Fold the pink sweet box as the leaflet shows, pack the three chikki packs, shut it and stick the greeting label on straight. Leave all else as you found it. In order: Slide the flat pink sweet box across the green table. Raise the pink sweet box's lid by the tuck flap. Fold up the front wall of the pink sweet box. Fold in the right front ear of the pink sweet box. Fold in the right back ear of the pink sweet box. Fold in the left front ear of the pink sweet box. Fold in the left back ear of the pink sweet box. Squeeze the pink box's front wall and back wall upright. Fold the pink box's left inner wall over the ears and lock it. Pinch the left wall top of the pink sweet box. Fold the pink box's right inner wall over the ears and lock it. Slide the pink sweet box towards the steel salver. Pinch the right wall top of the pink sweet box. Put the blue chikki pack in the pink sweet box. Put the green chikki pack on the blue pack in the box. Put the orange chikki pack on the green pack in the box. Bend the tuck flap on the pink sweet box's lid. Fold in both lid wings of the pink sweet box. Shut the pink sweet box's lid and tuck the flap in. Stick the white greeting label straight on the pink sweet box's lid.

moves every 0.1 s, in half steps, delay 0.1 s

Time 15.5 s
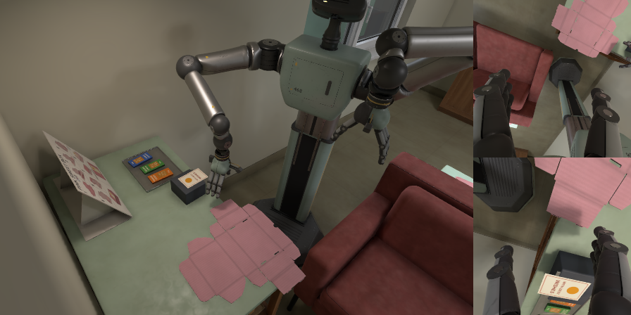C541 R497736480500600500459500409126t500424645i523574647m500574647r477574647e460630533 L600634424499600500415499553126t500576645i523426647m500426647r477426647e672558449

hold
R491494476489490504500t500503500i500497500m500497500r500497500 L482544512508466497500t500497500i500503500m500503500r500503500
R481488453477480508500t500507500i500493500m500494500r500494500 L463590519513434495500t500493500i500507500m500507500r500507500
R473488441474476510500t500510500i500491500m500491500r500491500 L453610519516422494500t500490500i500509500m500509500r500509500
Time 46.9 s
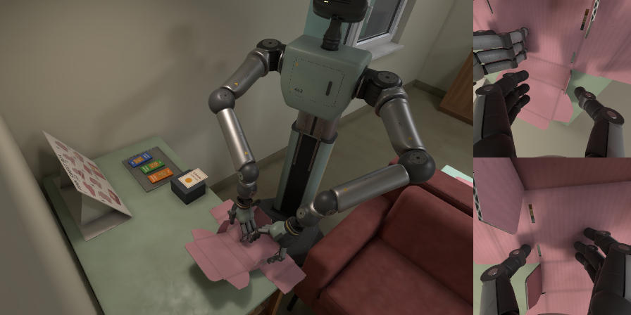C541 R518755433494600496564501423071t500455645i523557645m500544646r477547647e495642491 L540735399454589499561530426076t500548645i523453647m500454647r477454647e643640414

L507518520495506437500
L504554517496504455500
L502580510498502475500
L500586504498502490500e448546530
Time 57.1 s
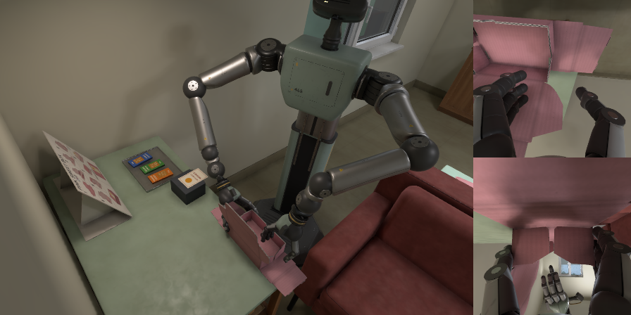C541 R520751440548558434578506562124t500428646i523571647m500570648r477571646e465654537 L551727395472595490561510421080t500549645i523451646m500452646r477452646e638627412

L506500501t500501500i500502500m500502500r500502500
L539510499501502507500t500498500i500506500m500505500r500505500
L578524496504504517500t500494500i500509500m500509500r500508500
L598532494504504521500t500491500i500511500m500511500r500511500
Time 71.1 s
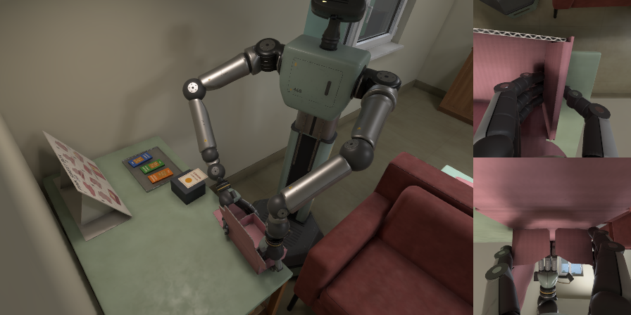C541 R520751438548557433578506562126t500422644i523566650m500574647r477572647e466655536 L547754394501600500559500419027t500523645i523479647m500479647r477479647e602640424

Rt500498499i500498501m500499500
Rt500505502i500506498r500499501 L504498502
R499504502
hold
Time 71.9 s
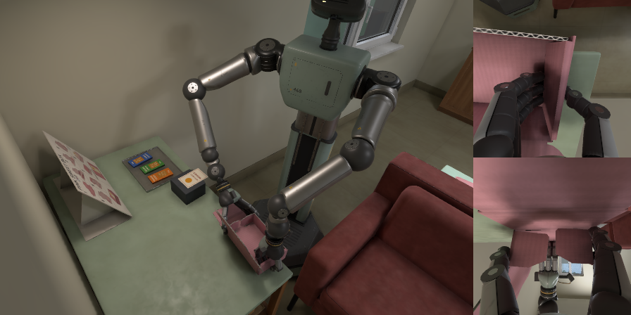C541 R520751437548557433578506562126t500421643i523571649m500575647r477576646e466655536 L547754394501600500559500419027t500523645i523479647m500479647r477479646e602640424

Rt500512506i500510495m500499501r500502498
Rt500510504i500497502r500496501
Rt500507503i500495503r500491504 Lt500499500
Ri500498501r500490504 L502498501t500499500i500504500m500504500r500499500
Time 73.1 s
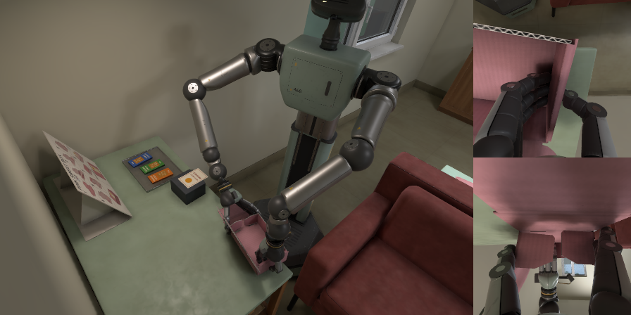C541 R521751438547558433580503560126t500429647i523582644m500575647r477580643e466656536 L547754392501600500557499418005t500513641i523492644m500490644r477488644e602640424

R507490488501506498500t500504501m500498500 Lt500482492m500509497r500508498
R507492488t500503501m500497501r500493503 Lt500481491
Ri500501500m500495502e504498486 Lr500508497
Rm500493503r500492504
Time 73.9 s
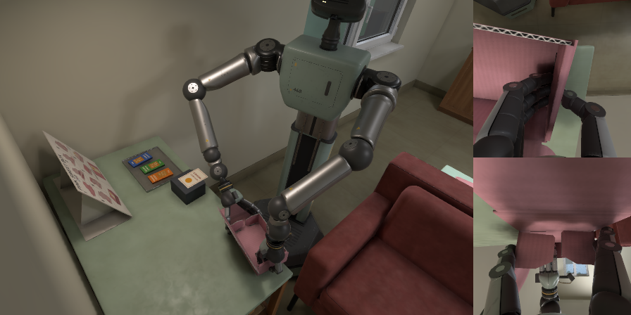C541 R522750437547558433581501558126t500430648i523582644m500575647r477580644e466655535 L547753391501600500556500417004t500513642i523493644m500492644r477489644e601640424

hold
Rt500492496i500506496m500508496r500505497
Rt500488494m500516492r500509495
R503494493t500486492i500506496m500516491r500511493 Lr500509496
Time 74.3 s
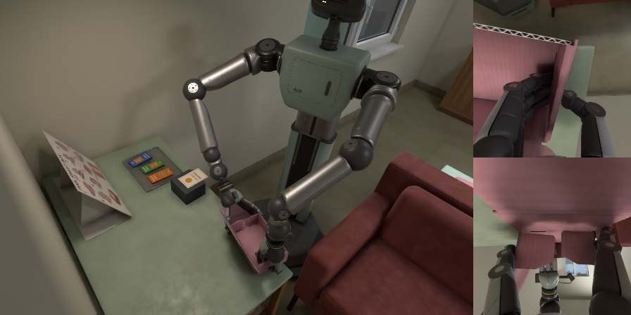C541 R522750437547558433581502559126t500427646i523584643m500579645r477583642e466655535 L547753392501600500556500417004t500513642i523493644m500491644r477489644e601640424

Rt500493497i500506496m500514491r500508496 Lt500480491i500508497m500511496r500511496
R504498502500502500500t500500501m500501499r500501500 Li500510496
R502498501t500509505i500506496m500495503r500495503
Rt500516507i500506496m500492505r500493504 Lt500480490i500511496m500513495r500512495
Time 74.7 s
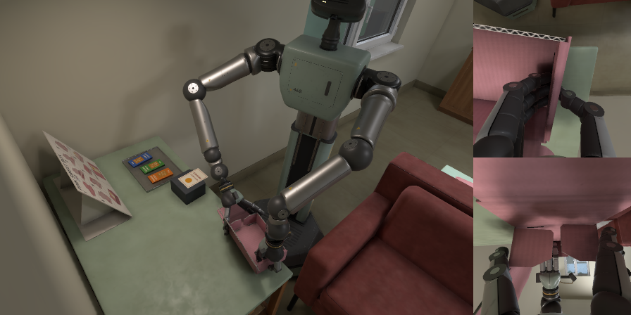C541 R522750436546557432582502557126t500418642i523585642m500592637r477591638e466655535 L547753393500600501556500417004t500512643i523492645m500490645r477489645e601640424

Rt500517507i500506496r500495503
Rt500514505i500506496m500497502r500496503
Rt500506502i500506496r500493504
Rt500497498m500496502r500490505
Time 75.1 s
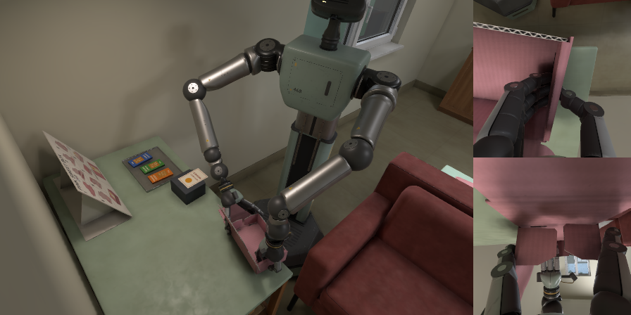C541 R522750436546557432582502557126t500431648i523589640m500586641r477588640e466655535 L547753393500600501556500417003t500512643i523492646m500491645r477489645e601640424

Rt500489495m500495503r500491504
Rt500483491i500501499m500494503r500491504 Lt500484493i500507497m500509496r500510496
R502498501t500482490r500492503 Lt500495498i500503499m500503499r500503499
R501498503t500485492i500499501m500498501r500495502 Lt500501500i500500499m500499500r500499500
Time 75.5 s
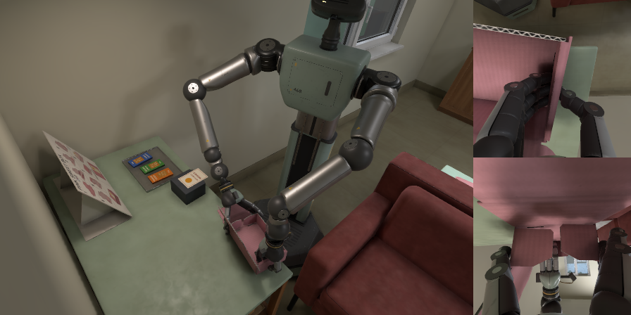C541 R522750436546557432582502557126t500419642i523592638m500582644r477581643e466655535 L547753393500600501556500417004t500512643i523492646m500491645r477489645e601640424

Rt500499500i500496502m500502499r500501500 Li500500499
Rt500508504m500504498r500505498 Li500501500
Rt500511506r500506497 L504498502500504500500i500501500
Rt500508504i500496502r500507496 L504498500500508500500
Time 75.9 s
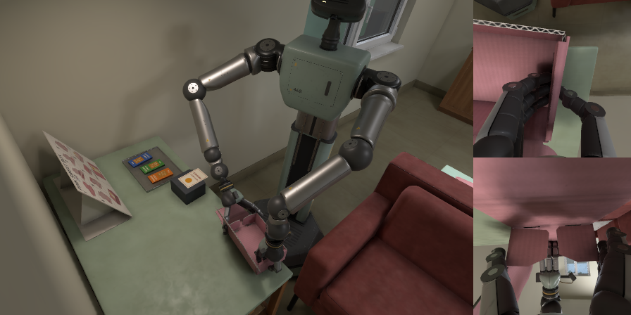C541 R522750436546557432582502557126t500415640i523588640m500583643r477582643e466655535 L547753393500600501555500417007t500514643i523490646m500489646r477488645e601640424

Rt500511506r500506497 L503498499500510500500t500498499i500502499m500501500
Rt500514507r500503499 L503498499500510500500r500501500
Rt500515507r500499501 Lt500497499i500503499
Rr500493504
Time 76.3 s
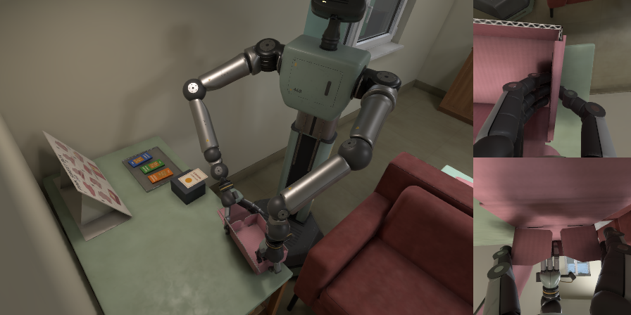C541 R522750436546557432582502557126t500425645i523585641m500585642r477590639e466655535 L547754392501600501550500413007t500515643i523490646m500490646r477489645e601640424

Rt500506502r500491505 Lr500501500
Rt500497499m500499501 Lt500496499i500504499
Rt500489494m500499500 Li500504498
Rt500483491 Lt500501501i500501500m500499501r500496502
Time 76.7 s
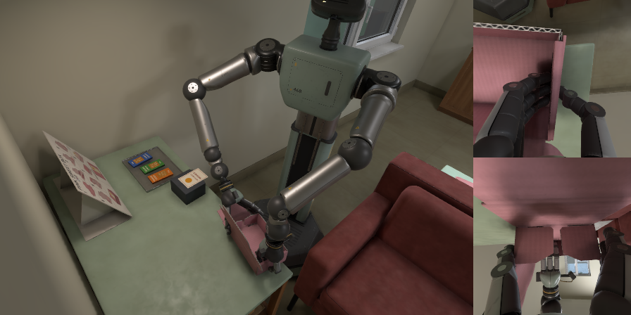C541 R522750436546557432582502557126t500427646i523585641m500584642r477586641e466655535 L547754392501600501550500413007t500515644i523491646m500490646r477490645e601640424

Rt500483490 Lt500503501i500499500m500503501r500500502
R503500499t500501501m500501500 Lr500502501
L504496502m500505500
R503498499 Lm500500499r500505500
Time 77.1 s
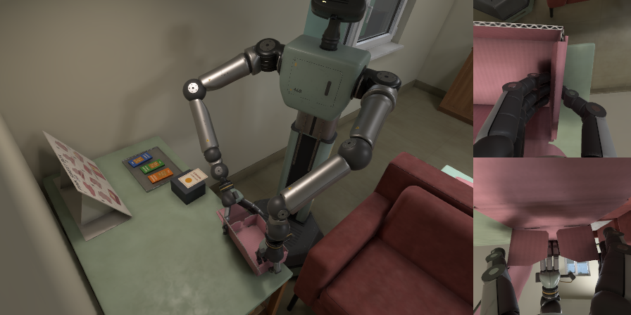C541 R522750436546557432582502557126t500415640i523585641m500584642r477583642e466655535 L547754392501600501550500413010t500518645i523489647m500491647r477489646e601640425

R503498499t500508503
Rt500509504 Lr500504500
Rt500510504 Lt500497499m500503499r500501499
Rt500511504 Lt500487495i500506497m500508497r500506497
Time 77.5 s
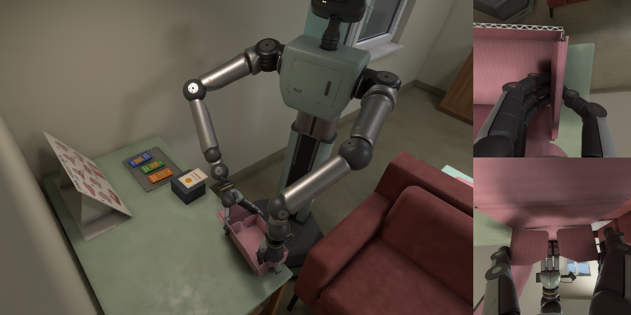C541 R522750436546557432582502557126t500421643i523585641m500584642r477583642e466656535 L547753392501600501550500413011t500519645i523489646m500490646r477492647e601640424

Lt500477489i500512495m500513495r500511495
Rt500507503 Lt500473486i500514494m500514494r500513494
Rt500502502 Li500511495
L500502504496500498500r500512494
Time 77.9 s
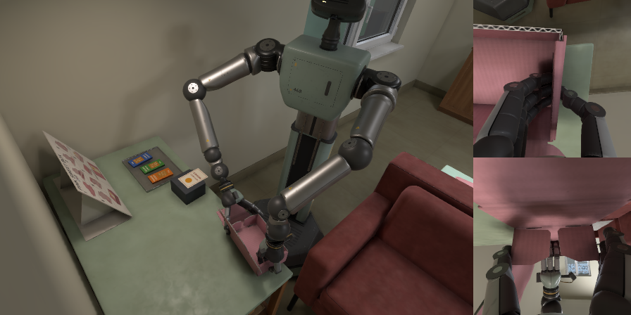C541 R522750436546557432582502557126t500426645i523585641m500584642r477584642e466655535 L547753392501600501550500413003t500515644i523493645m500494645r477495645e601640424

L500510504493500497500
L500516504493502497500
L500518504494502498500
L500524504496500498500
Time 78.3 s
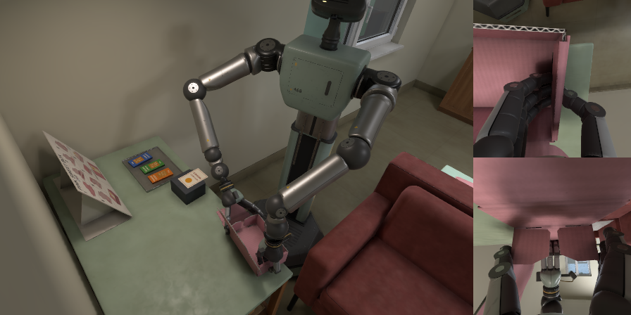C541 R522750436545557432583502556126t500423645i523585641m500584642r477583642e466656535 L547754392503600496549496413003t500515644i523493644m500494645r477495645e600641425

Rt500498498 L500528504496500498500
Rt500496497 L500530504493500495500
Rt500495496 L502532505488500493500
L502530505488502493500
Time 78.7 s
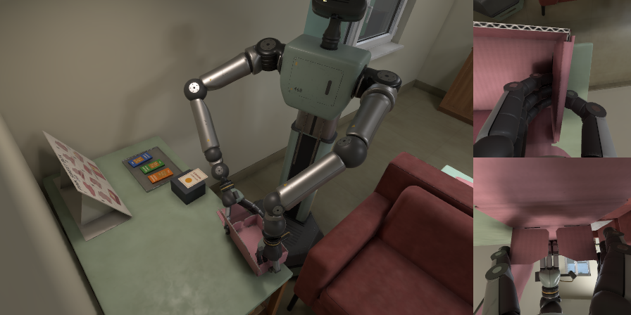C541 R523750436546557432582502557126t500421643i523585641m500584642r477582643e466656535 L547755392506599491550490414003t500516643i523494644m500495644r477495644e598641427

Rt500499499 L502530505492502494500
Rt500502501 L503524503501500498500
Rt500503502 L504518502511500505500
L504512500516500509500
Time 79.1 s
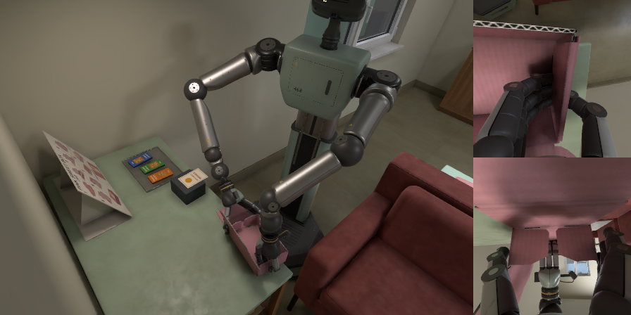C541 R523750436546557432582502557126t500420642i523585641m500584642r477582643e466656534 L547755393508599487549485414003t500516643i523495643m500495644r477496644e595641428

L504506500518500510500
Rt500501501 L504502502516500509500
L502500501512500507500
Rt500501501 L501498503
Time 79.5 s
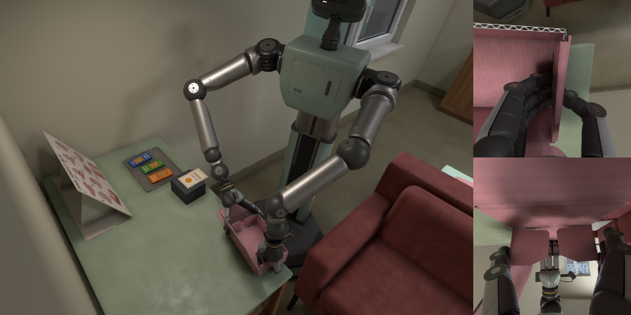C541 R522750436546557432582502557126t500421643i523585641m500584642r477583643e466656535 L547754392502600498550498413003t500516643i523494644m500494645r477495645e599641425

Rt500503502 Lt500476488i500511496m500513494
Rt500504503
Rt500505503
Rt500506503 L503500503t500478490i500510496m500512495r500511495
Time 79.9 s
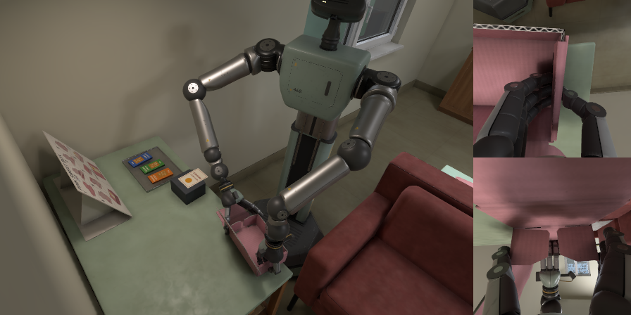C541 R522750436546557432582502557126t500420644i523585641m500584642r477583643e466655535 L547754392501600500550500413003t500515643i523494645m500494645r477495645e600641425

L504498502t500490496i500505498m500505498r500505498
Rt500505501 L506496496502496501500t500500499i500499500m500499500r500499500
L506496496t500501500
L505496498
Lt500499500
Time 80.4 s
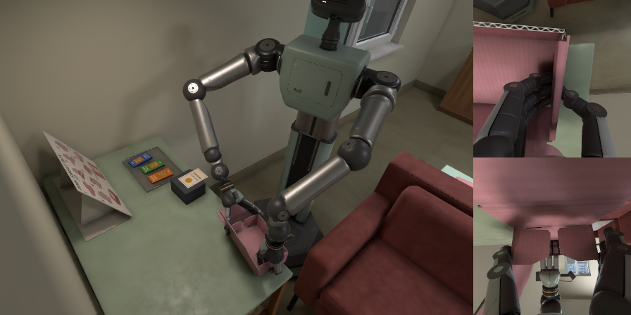C541 R522750436546557432582502557126t500424645i523585641m500584642r477583642e466656535 L547754392501600501551501414007t500517643i523492645m500493646r477493646e601641425

Rt500496499
Rt500494498 Lr500502499
Rt500503501 Lm500502499
Rt500500499 Li500501499r500503499
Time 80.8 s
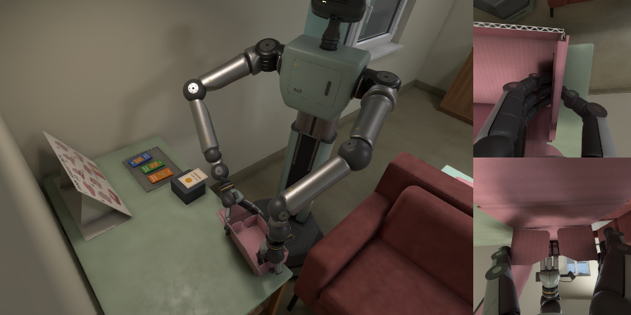C541 R522750436546557432582502557126t500420643i523585641m500584642r477583643e466656535 L547754391501600501551501414007t500517644i523492645m500492646r477493646e601641425

Rt500497498 Lt500498499i500502499m500502499
Rt500495497
Lm500502499
hold
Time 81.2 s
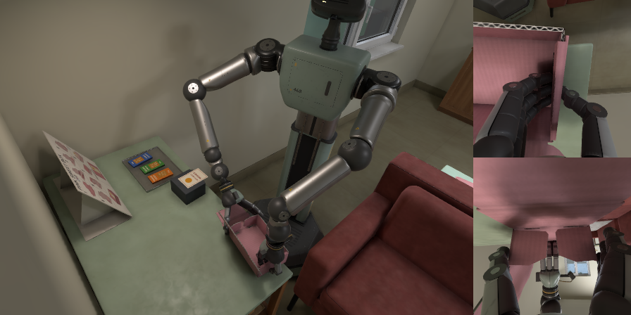C541 R522750436546557432582502557126t500419642i523585641m500584642r477582643e466656535 L547754391501600501551500414007t500517644i523492645m500493645r477494645e601641425

Lt500497499r500502499
Lm500502500
hold
Lr500502499
Lt500496498m500502499
hold
Li500502500m500502499
hold
hold
R504498502 Lt500496498i500502499r500502499
Lt500495498
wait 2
R503498499
R502498496
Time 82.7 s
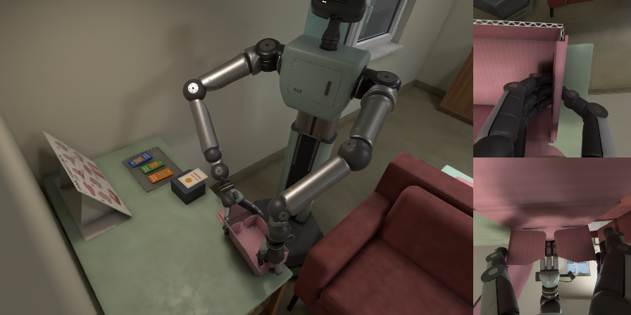C541 R523750436546557432582502557126t500417640i523585641m500584642r477581643e466656535 L547754391501600501551500414006t500517643i523493645m500493645r477494645e601641425

R502498494
R502498494 L504498502t500494498
hold
Rt500499499
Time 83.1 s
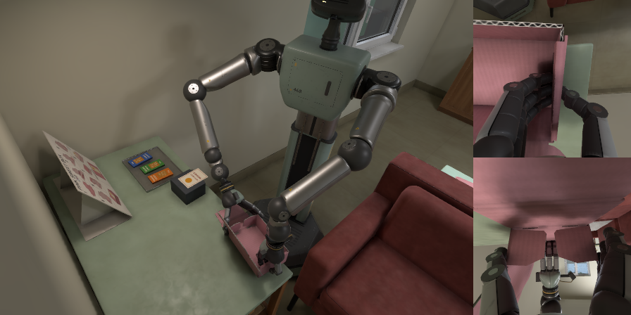C541 R523750435546557432582502557126t500417640i523585641m500584642r477582643e466656534 L547754391501600501551500414006t500517643i523493645m500493645r477494645e601641425

Rt500498499
Lt500494498
Lt500496499i500500499m500500499r500500499
L503498503t500498499i500497499m500498499r500497500
L500498504m500497499r500496500
L500498504t500499499i500497500m500497499
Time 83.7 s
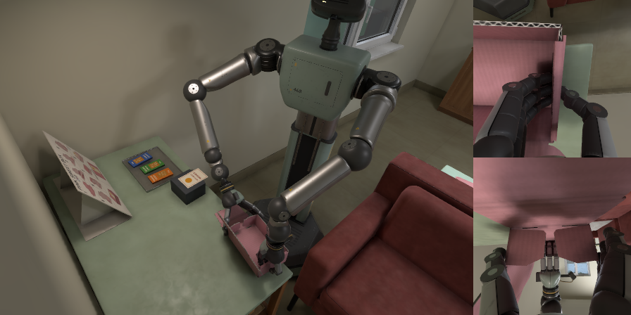C541 R523750435546557432582502557126t500415639i523585641m500584642r477581643e466656534 L547754391501600501551500414007t500517643i523491645m500492645r477493645e601641425

L500498504t500500499
Rt500499499 Lt500500499m500499500
Rt500498498 L503496503t500500499
Lm500500501
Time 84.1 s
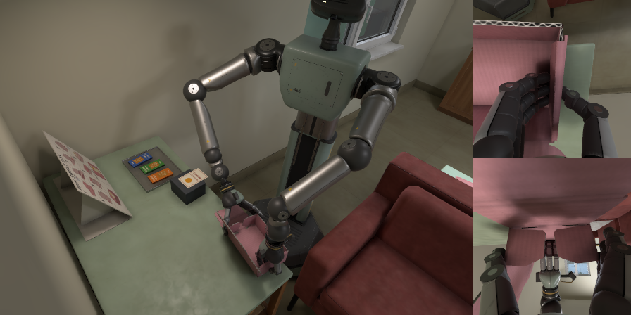C541 R523750435546557432582502557126t500414639i523585641m500584642r477581643e466656534 L547754392501600501551500414012t500518643i523488645m500489644r477490645e601641425

Rt500498499
Lt500499499
Lm500501500
Li500501500
R499498502
R497498501 Lt500499500
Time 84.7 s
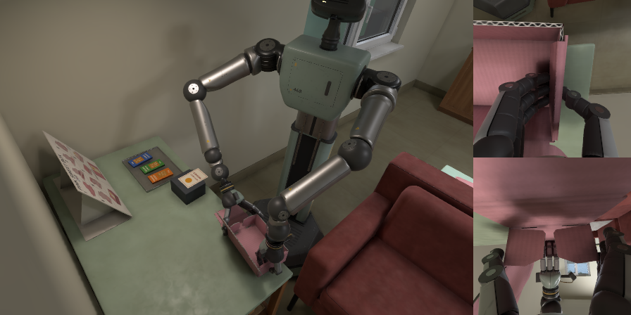C541 R523750435546557432582502557126t500412638i523585641m500584642r477581643e466656534 L547754392501600501551500414013t500519642i523488645m500489645r477490645e601641425

R497498501 Lm500501500
Li500502500
R500498500 Lt500499500
hold
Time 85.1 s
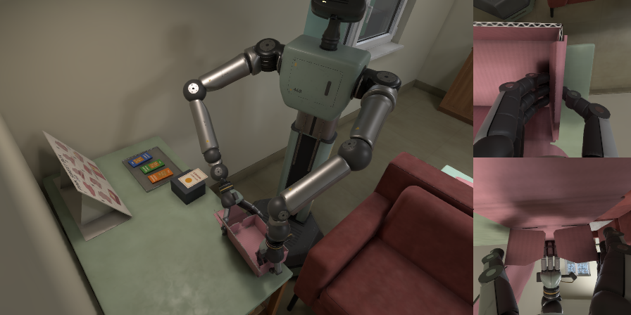C541 R522750435546557432582502557126t500412638i523585641m500584642r477581643e466656534 L547754392501600501551500414013t500519643i523488645m500489646r477490645e601641425

Lt500499500m500501500
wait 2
Rt500506504
Rt500513507
Rt500513507
Rt500510505 Li500502499
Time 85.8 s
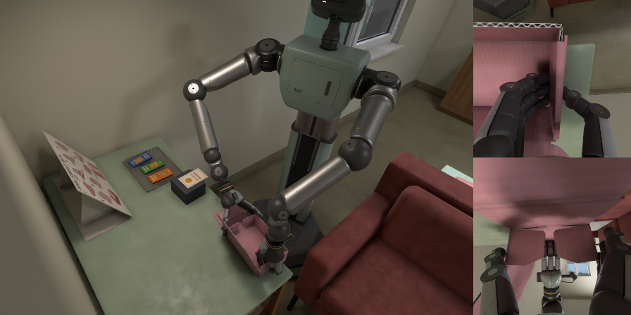C541 R522750434546557432582502557126t500416640i523585641m500584642r477581643e466656534 L547754392501600501551500414013t500520643i523488645m500489646r477490645e601641425

Rt500508504
hold
hold
Rr500497501
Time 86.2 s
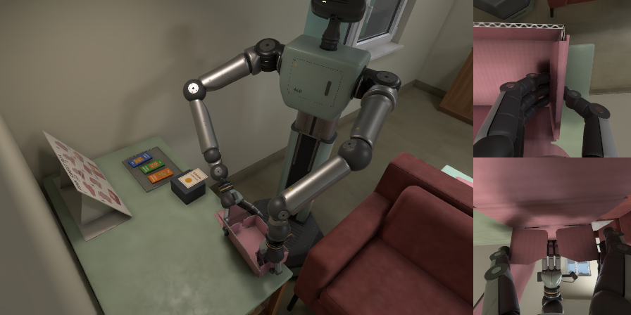C541 R522750434545557432582502557126t500421643i523585641m500584642r477583643e466656534 L547754392501600501551500414013t500520643i523489645m500489646r477490645e601641425

Lt500498499
Rt500505502
hold
hold
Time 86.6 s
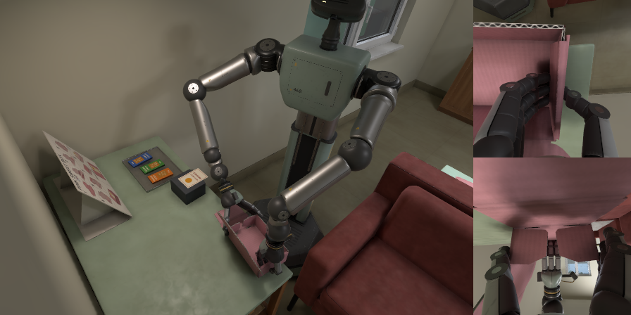C541 R522750434545557432582502557126t500422643i523585641m500584642r477582643e466656534 L547754392501600501551500414013t500520643i523489645m500489646r477490645e601641425

Lt500497499
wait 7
R501496503t500503501r500498501
R501492503t500501500r500499500 Lt500496499
R501490503t500499500r500501500
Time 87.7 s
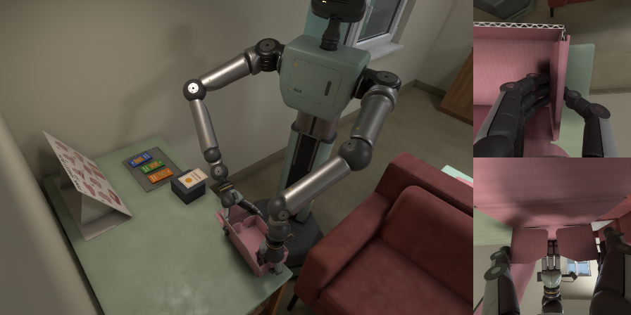C541 R522749435546558432582502557126t500422643i523585641m500584642r477582643e466655534 L547754392501600501551500414013t500520643i523489645m500489646r477490645e601641425

R499488502r500500501
Rr500499500
Rt500501501
Lm500500499
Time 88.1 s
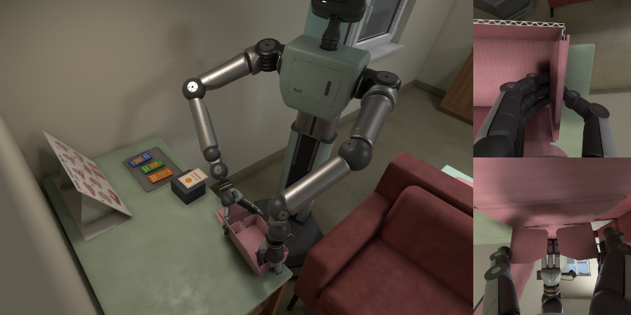C541 R521748435546557432582502557126t500420643i523585641m500584642r477583642e465654535 L547754392501600501551500414012t500519643i523489645m500489646r477490645e601641425

Rt500502501 Lt500498500
Rt500503501r500499501
hold
Rt500501500r500499501
Rt500496498i500503498m500503498r500502499 Lt500499499
Rt500488492i500509494m500509494r500509495 Lm500501500
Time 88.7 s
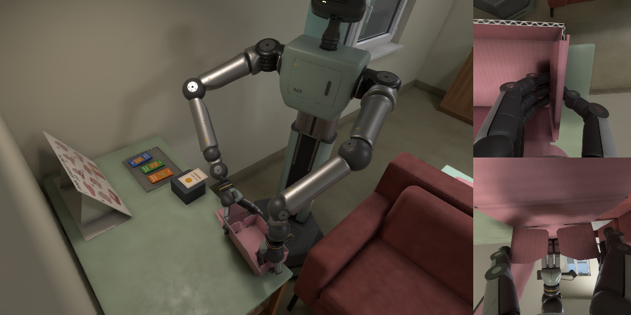C541 R521748435546557432582502557126t500421643i523585641m500584642r477583642e465654535 L547754392501600501551500414012t500519643i523489645m500489645r477490645e601641425

Rt500481486i500514490m500514489r500515490
Rt500480484i500514489m500515488r500516488
Rt500485487i500510492r500512491
Rt500491492 Lt500499500
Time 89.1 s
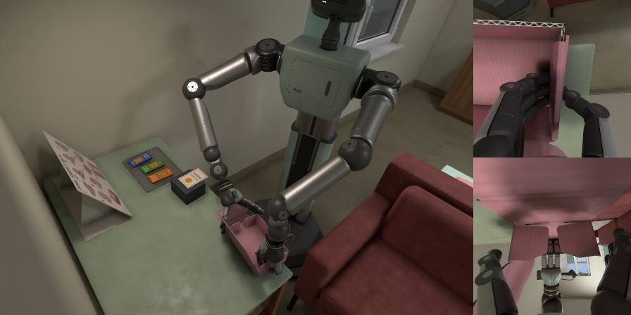C541 R521748435546557432582502557126t500407633i523597633m500596634r477596634e465654535 L547754392501600501551500414012t500519643i523489645m500489645r477490645e601641425

hold
hold
R503500499t500501500i500499500m500499500r500499500 Lt500499500
R505500498t500505504i500495503m500495503r500495503 Lm500501500
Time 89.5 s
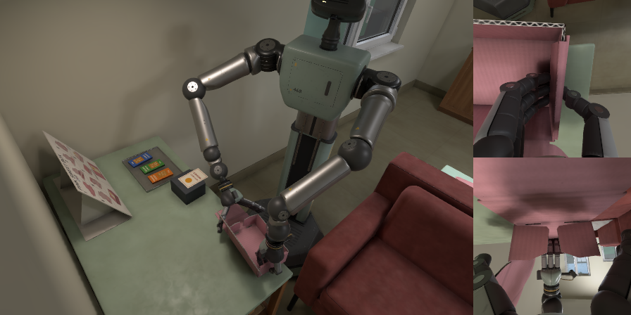C541 R521748435546557432582502557126t500398626i523602629m500602629r477603629e465654535 L547754392501600501551500414012t500519643i523489645m500489645r477490645e601641425

R506502496t500508507i500492505m500492505r500491505
Rt500510509i500490506m500491505r500489506 Lt500499499
R503500499t500510509i500489507m500489507r500488507 Lm500501500
Rt500511509i500489508m500488508r500489508
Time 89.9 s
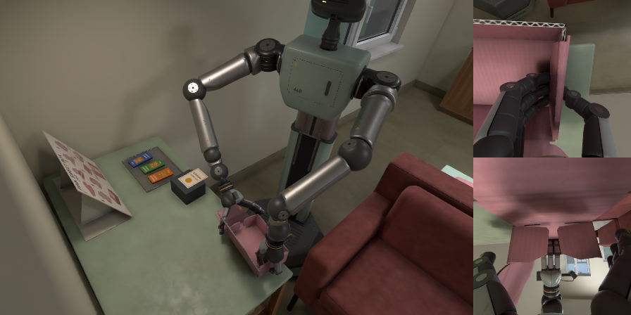C541 R522749434546557432582502557126t500404631i523595634m500594634r477594634e466655534 L547754392501600501551500414013t500520643i523489645m500489645r477490645e601641425

Rt500511508i500489507m500488508r500489508
Rt500502501i500495503m500496503r500496503 Li500501500
Rt500509505i500495503m500496502r500496502
Rt500519508i500490504m500492503r500491503
